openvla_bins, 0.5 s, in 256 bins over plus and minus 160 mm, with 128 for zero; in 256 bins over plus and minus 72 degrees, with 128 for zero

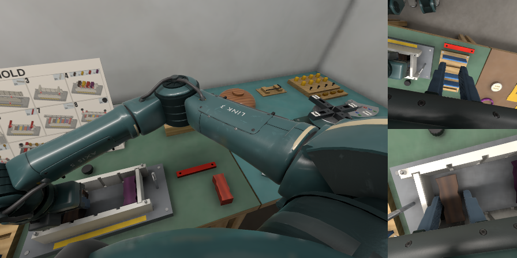R -286 187 403, -8 49 87, 96 -21 21, 39. L -420 158 157, 0 72 70, -96 20 -21, 24. Base. Camera 465, 0 -72 -69

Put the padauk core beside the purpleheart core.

128 120 120 128 128 128 83 128 128 128 128 128 128 55 128 128 128
